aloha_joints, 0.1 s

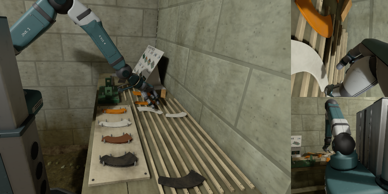R joints 81 38 108 -17 -52, 140 -624 50, -41 -46 -79, 74 -67 1, 24, tips 15 20 125, 16 74 125, 6 44 74. Torso joints 566. Base. Camera -657 -398 425, 90 -20 -38, -19 -98 5
[1.417, 0.656, 1.888, -0.297, -0.908, 0.25, 0.015, 0.020, 0.125, 0.016, 0.074, 0.125, 0.006, 0.044, 0.074, 0.566, 0.000, 0.000, 0.000]

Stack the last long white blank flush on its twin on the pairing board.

[1.417, 0.655, 1.889, -0.297, -0.907, 0.26, 0.015, 0.020, 0.125, 0.016, 0.074, 0.125, 0.006, 0.044, 0.074, 0.566, 0.003, 0.000, -0.001]
